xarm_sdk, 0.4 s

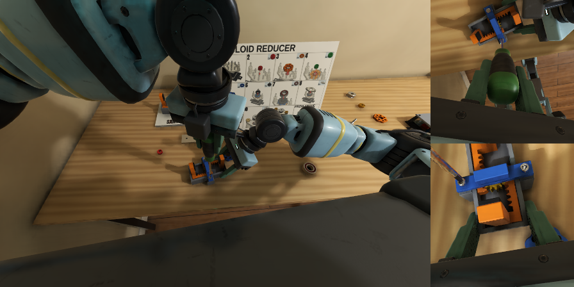R 404 -63 22, -8 61 -79, 99 14 0, 56. L 369 -26 212, 0 0 -100, -50 -87 0, 29. Base. Camera 197 -12 465, 56 -9 -82, -16 -99 0
right.set_servo_cartesian([403.8, -63.4, 22.3, -179.9, -38.0, 97.7])
right.set_gripper_position(431)
left.set_servo_cartesian([369.2, -25.8, 211.9, -179.9, 0.1, -29.7])
left.set_gripper_position(223)
base.move(0.0, 0.0, 0.0)

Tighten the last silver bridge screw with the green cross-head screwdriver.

right.set_servo_cartesian([403.8, -63.5, 22.4, -179.9, -37.9, 97.7])
right.set_gripper_position(354)
left.set_servo_cartesian([368.6, -22.8, 211.5, -179.6, 0.1, 24.1])
left.set_gripper_position(0)
base.move(0.1, -0.1, 0.0)
